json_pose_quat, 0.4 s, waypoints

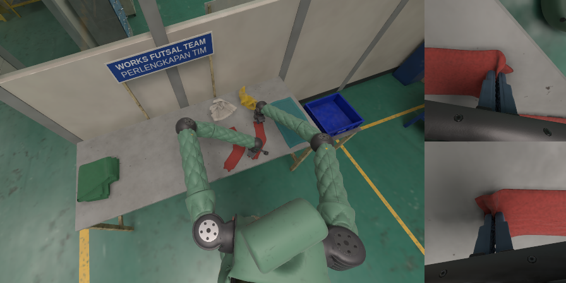R 965 -7 818, 0 0 -100, -92 -38 0, 4. L 653 30 817, 0 0 -100, -83 56 0, 3. Base. Camera 71 156 2160, 45 14 -88, 12 -99 -9
{"right": {"position": [0.965, -0.007, 0.818], "rotation": [0.000, 0.831, -0.556, 0.000], "gripper": 0.004}, "left": {"position": [0.653, 0.030, 0.817], "rotation": [0.001, 0.470, -0.883, -0.001], "gripper": 0.003}, "base": [0.000, 0.000, 0.000]}

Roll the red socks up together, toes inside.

{"right": {"position": [0.955, 0.006, 0.856], "rotation": [-0.001, 0.831, -0.556, 0.000], "gripper": 0.000}, "left": {"position": [0.648, 0.044, 0.856], "rotation": [0.002, 0.470, -0.883, 0.001], "gripper": 0.002}, "base": [0.000, 0.000, -0.001]}
